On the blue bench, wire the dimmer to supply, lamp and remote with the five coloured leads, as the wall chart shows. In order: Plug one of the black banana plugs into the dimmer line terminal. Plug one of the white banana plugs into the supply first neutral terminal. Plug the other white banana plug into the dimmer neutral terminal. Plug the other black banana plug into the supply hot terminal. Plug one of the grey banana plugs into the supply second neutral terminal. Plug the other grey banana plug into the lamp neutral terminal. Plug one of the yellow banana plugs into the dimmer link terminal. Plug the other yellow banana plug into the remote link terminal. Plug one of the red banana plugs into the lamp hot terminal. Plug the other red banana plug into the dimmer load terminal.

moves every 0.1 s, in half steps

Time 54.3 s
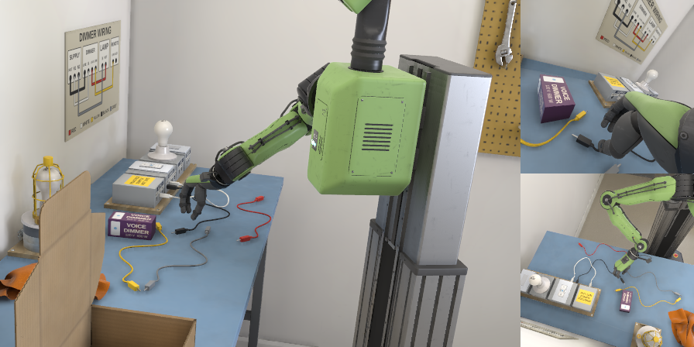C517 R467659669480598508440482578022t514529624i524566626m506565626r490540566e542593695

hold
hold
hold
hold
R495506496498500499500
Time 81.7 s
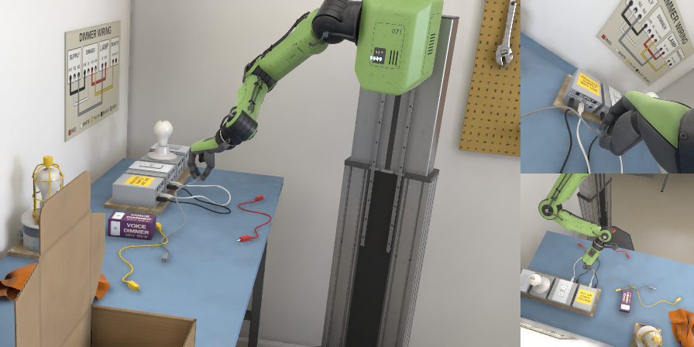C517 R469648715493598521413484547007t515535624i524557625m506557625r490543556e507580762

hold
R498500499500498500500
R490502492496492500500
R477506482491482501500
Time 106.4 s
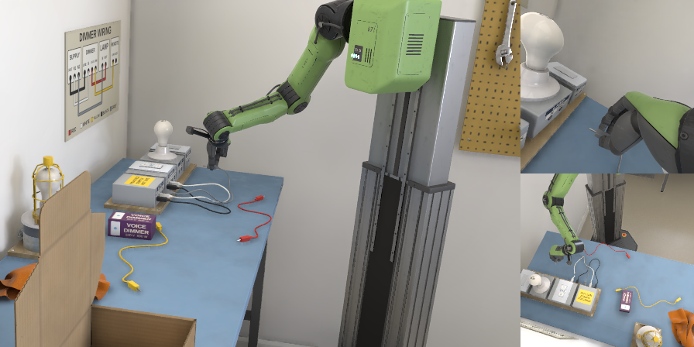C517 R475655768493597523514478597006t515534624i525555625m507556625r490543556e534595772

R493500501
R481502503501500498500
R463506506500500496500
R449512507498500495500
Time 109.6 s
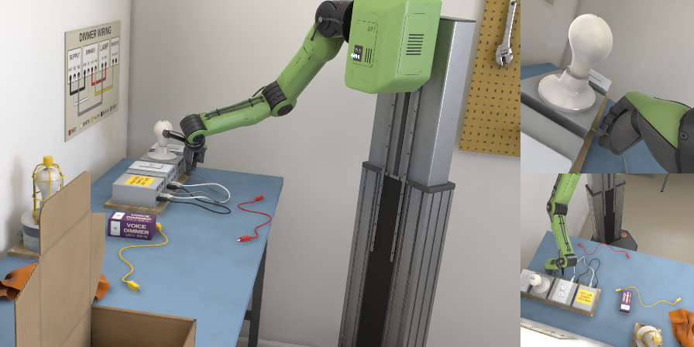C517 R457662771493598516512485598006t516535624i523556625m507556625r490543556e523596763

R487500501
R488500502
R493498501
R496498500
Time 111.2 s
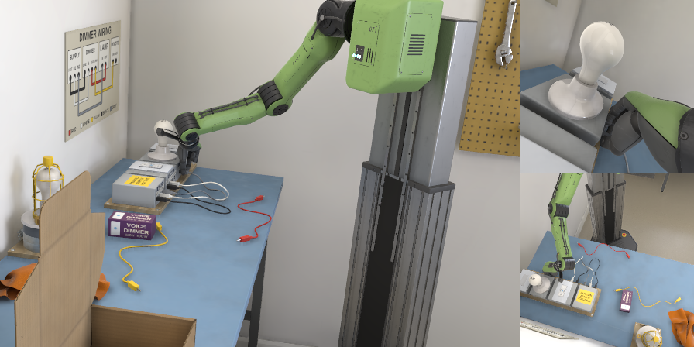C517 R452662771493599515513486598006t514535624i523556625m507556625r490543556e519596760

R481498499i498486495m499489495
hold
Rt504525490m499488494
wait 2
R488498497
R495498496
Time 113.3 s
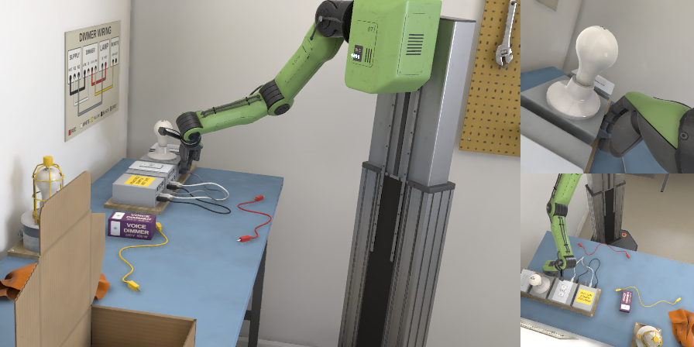C517 R453660771492598516512485598016t515531624i524562626m508562625r490543556e520596763

R528458496509496504500t500497500r500497507
R546438493511492509500m499502500r500498507
R560432493511488511500m499500500r500499505
R561436493510486513500m499500500r500500503
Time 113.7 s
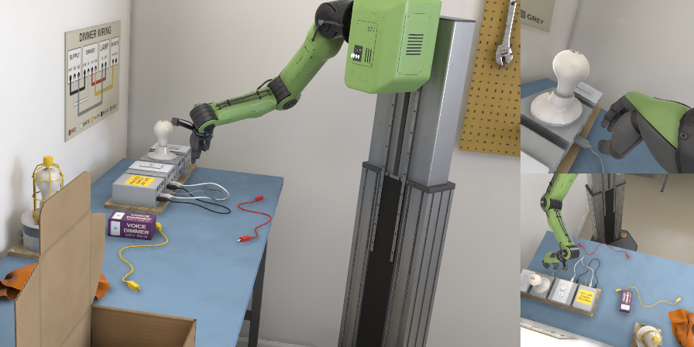C517 R462649770486596523508478597022t515528624i524566625m507565625r490540564e527592773

R545454495507490509500
R528472496505494504500r500500501
R512488497
hold
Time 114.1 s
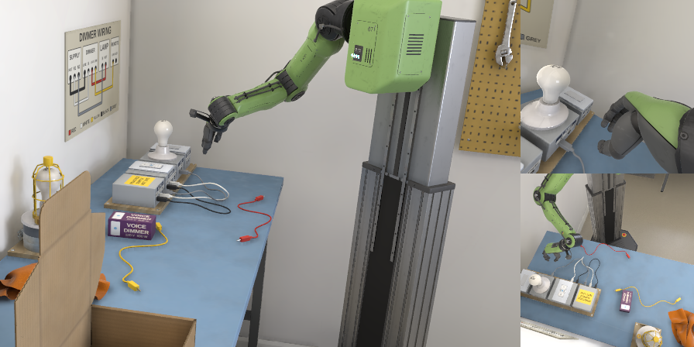C517 R469641769480595525503475597022t515528624i524566625m506565625r490540566e531587780

hold
hold
B500500503
B502500514
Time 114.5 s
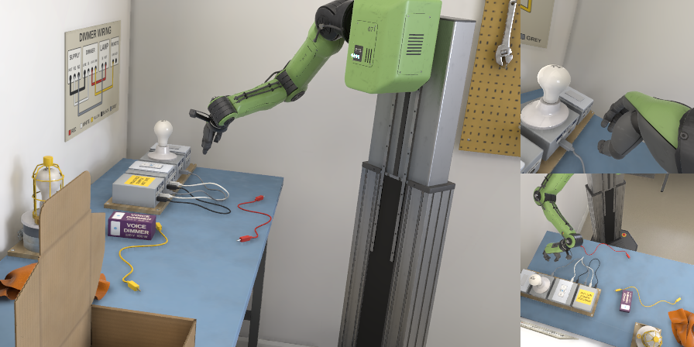C517 R468641768480595525503475597022t515528624i524566625m506565625r490540566e531587780

B504500530
R497500497500500500500 B506500546
B507500557
B509500566
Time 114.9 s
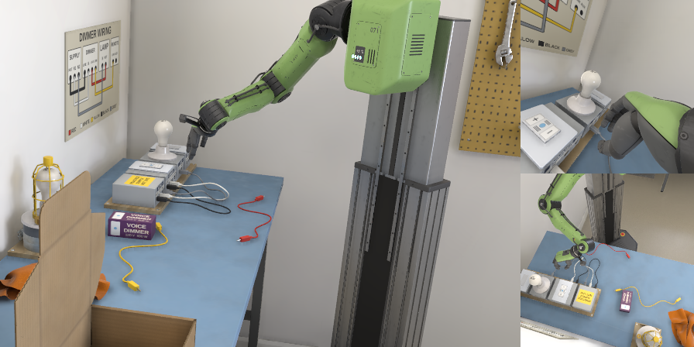C517 R457642747476595522489475596023t515528624i524566625m506565625r490540566e520588769

R501498498 B509501570
B509501571
B509501568
B508500561
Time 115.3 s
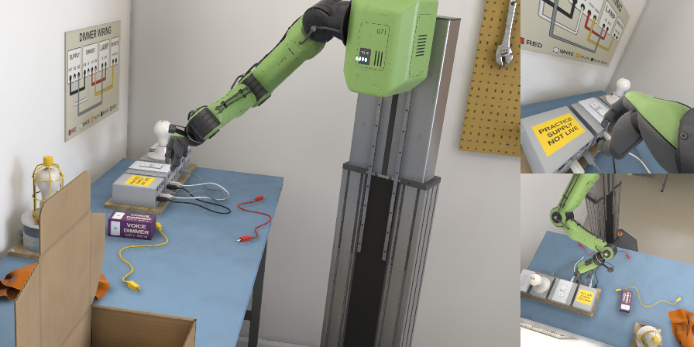C517 R447641714472595516469475592023t515528624i524566625m506565625r490540566e504588749

B507500552
B505500539
R501500503 B503500524
hold
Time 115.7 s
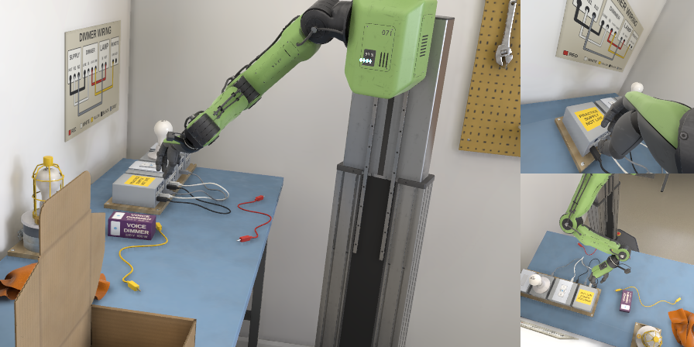C517 R445641697471595514460475588023t515528624i524566625m506565625r490540566e496588736

R500500504
hold
hold
R501500498
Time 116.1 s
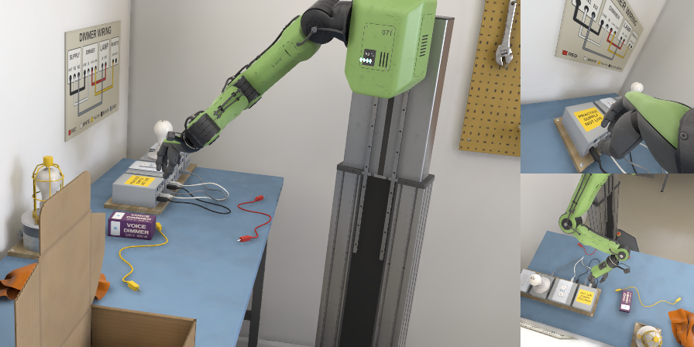C517 R445641698471595514460475588023t515528624i524566625m506565625r490540566e496587736

hold
hold
R501500498
R498502484498494495500
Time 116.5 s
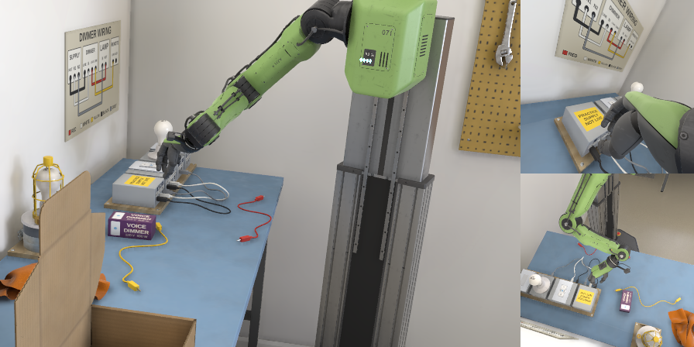C517 R445642698471595513459476588023t515528624i524566625m506565625r490540566e496588736

R497506466498484490500
R495510435494474482500
R496514407493464475500
R495516389493456471500
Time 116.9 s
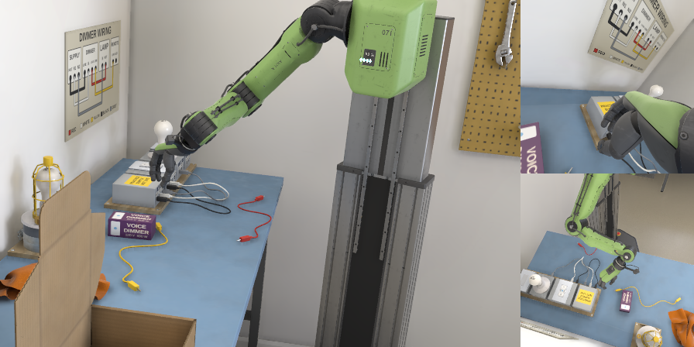C517 R444644685482598505442485580023t515528624i524566625m506565625r490540566e497592730

R495518383492452473500
R495520378490448476500
R495520377491444479500
R497520379493442482500
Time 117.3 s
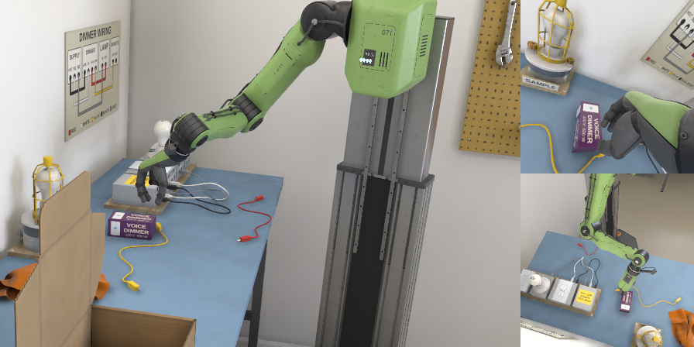C517 R443648658501600496414503552023t515528624i524566625m506565625r490540566e498599714

R497520379493442486500
R497520377493442491500
R500520376493440495500
R499520378494440500500
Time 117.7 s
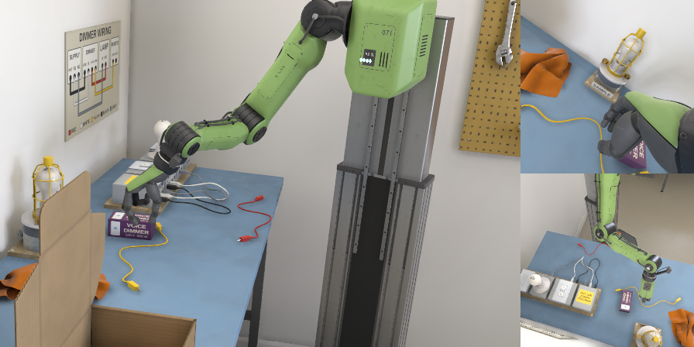C517 R442653628511599495401512504023t515528624i524566625m506565625r490540566e501603696

R499520378494440504500
R499520378492440510500
R501520379492442514500
R501520385493446517500
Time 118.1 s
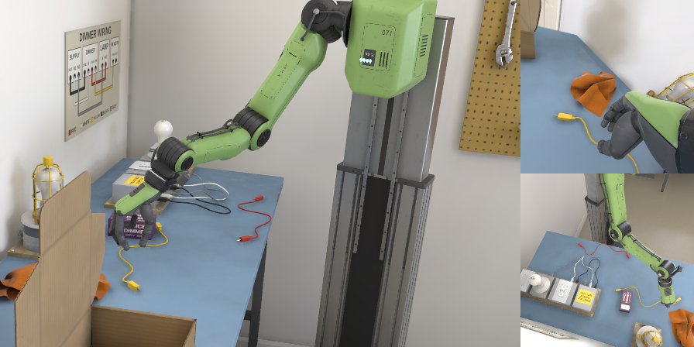C517 R442657602506600494408504461023t515528624i524566625m506565625r490540566e503602678

R502518397494450519500
R503512425495464517500
R502508455495478511500
R501506483
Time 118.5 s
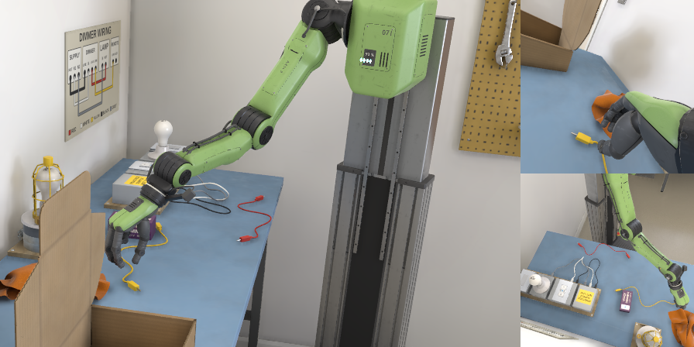C517 R441659587497600492420493440023t515528624i524566625m506565625r490540566e504598665

R500502496499498502500
hold
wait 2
R505506498500500500500
R509514493499498497500
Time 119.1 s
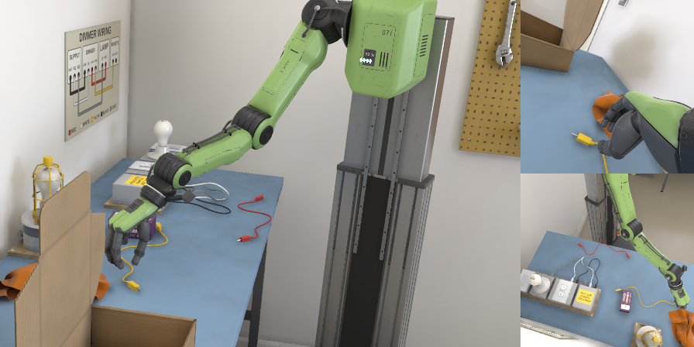C517 R442660587497600492420493440023t515528624i524566625m506565625r490540566e504597664

R515528485499498497500
R519540482500498496500
R514540487499498497500
R507530494498498499500
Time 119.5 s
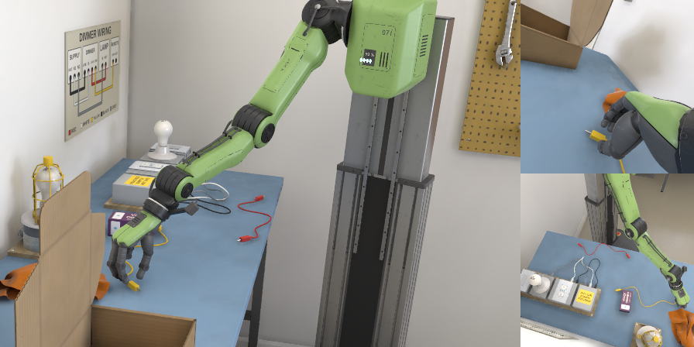C517 R445667584500600491421495439023t515528624i524566625m506565625r490540566e504595659

R503520499
R501510498
hold
R502504501
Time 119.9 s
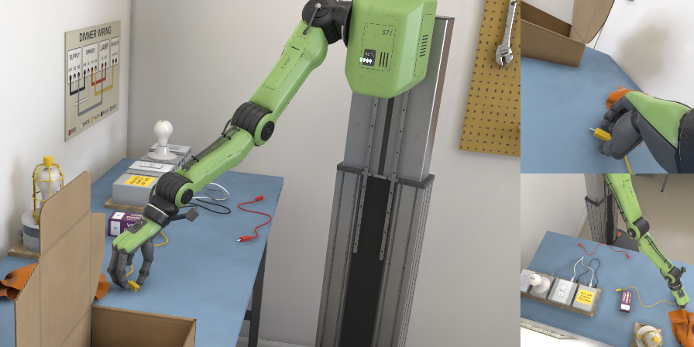C517 R445670583500600491422494438023t514528624i524566625m506565625r490540566e504593657

Rt501503501i500495500m500496500
Rm500495500
Rt501504500i500494500m500495500
Rt501506500i500494500m500495500
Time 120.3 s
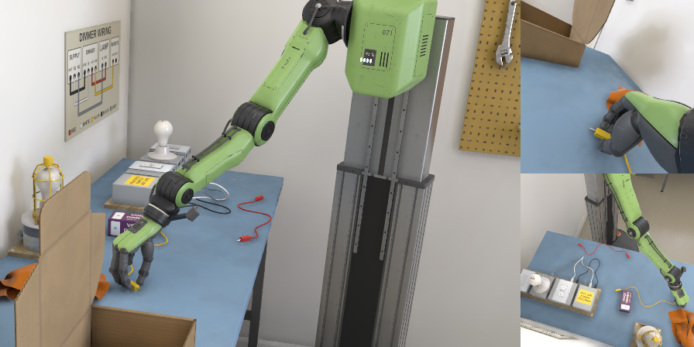C517 R445670583500600491422494438015t514530625i524560626m506560625r490540566e504593657

Rt501506500i500494500m500495500
Rt501506500i500494500m500495500
Ri500494500m500495500
Rt501508498i499496499m500497499
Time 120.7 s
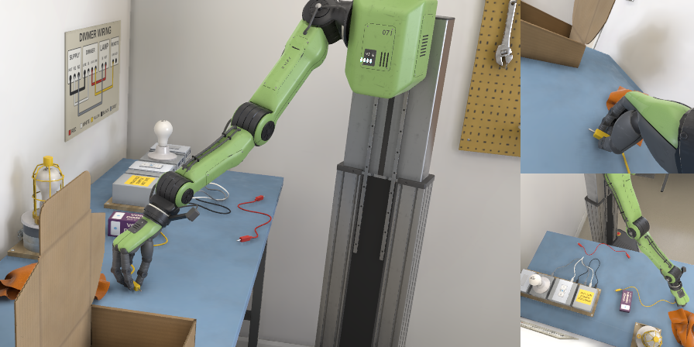C517 R445669583500600490422494438009t514532625i525555627m506556626r490540566e504593657

Rt502518494i498492496m499494496r500500498
Rt503528489i497489494m499490494r500500497
Rt504529488i497487494m499488494
Rt504529488i496486494m499487494r500500497
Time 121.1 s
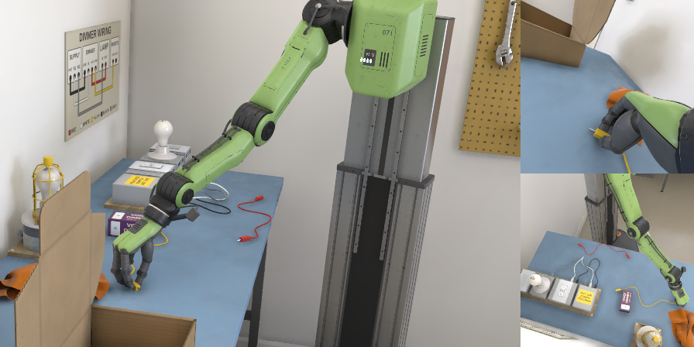C517 R445670583500600491422494438006t514534625i525555625m506556625r490540563e504593657

Rr500500497
Rm499487493
Ri497485494r500500497
R499502502
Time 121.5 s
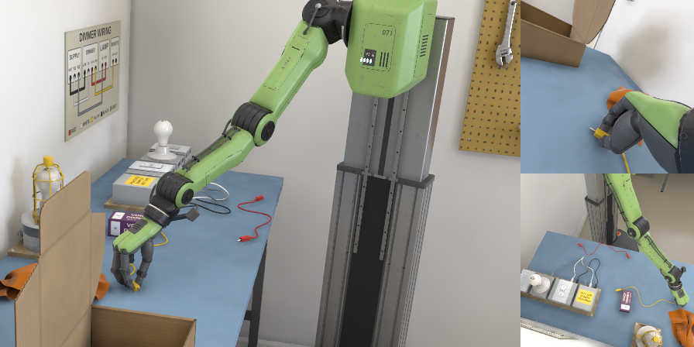C517 R445670583500600491422494438006t514534625i523555626m505556625r490540559e504593657

R497494501
R498478499503502499500m500488494r500501498
R501452503503504499500
R504434510501506498500
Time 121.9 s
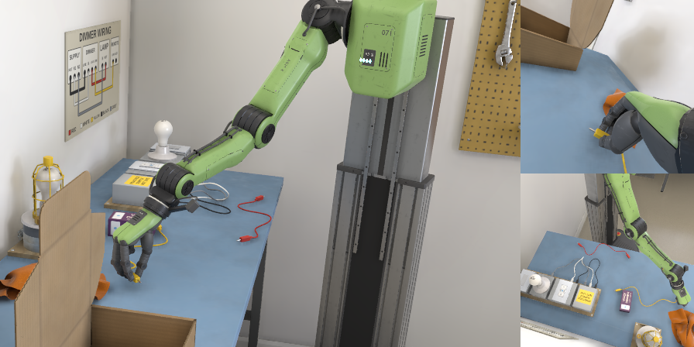C517 R445665583501600492421496439006t514534625i524555626m506556625r490541557e505596660

R511420526502512496500t503528488r500501499
R513412540501520492500
R519408553502528490500
R525406565501534487500
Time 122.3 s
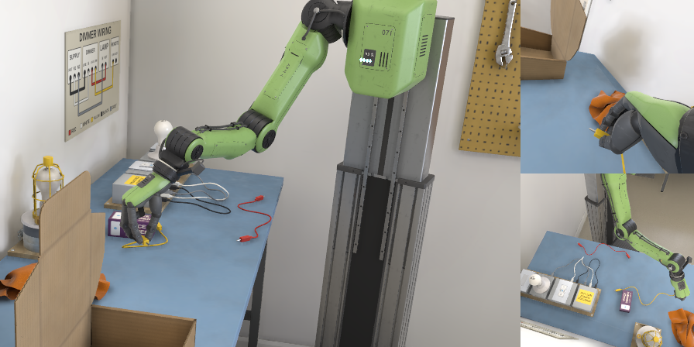C517 R448646591505600492413500451006t514534625i524555626m507556625r490542557e506601671

R531416580499540487500
R535430593498546488500
R538452605498550488500
R542474611498554488500
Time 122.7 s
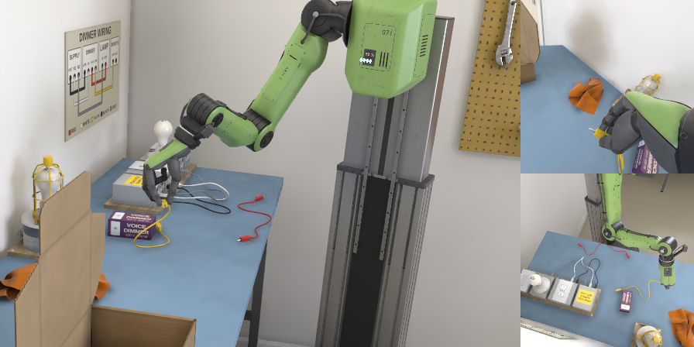C517 R458630614511598486401509487006t514534625i524555626m507556625r490542557e505604686

R543490616498554490500
R544498616499554493500
R544504616500554494500
R543508614500554496500
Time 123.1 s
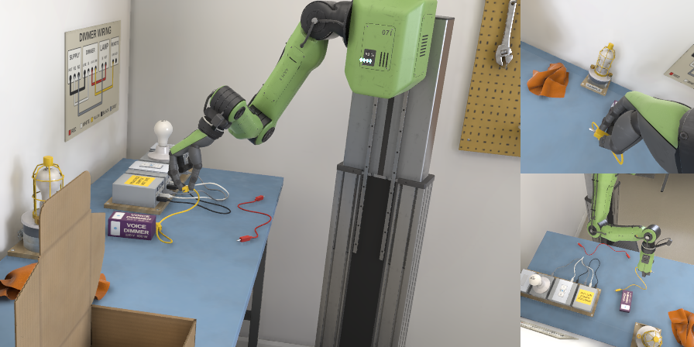C517 R468630639508598480404513526006t514534625i524555626m507556625r490542557e506605707

R540510601498546499500
R533512586500538500500
R523510559502528501500
R513506536502518501500
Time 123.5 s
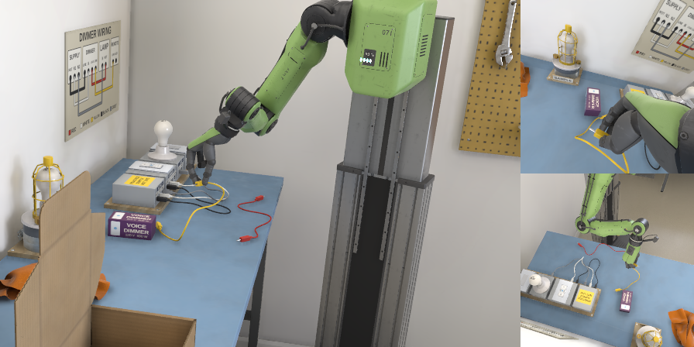C517 R474631654503597478413514548006t514534625i524555626m507556625r490542557e509602722

R506504518
R502502505500504500500
R502500501501502498500
hold
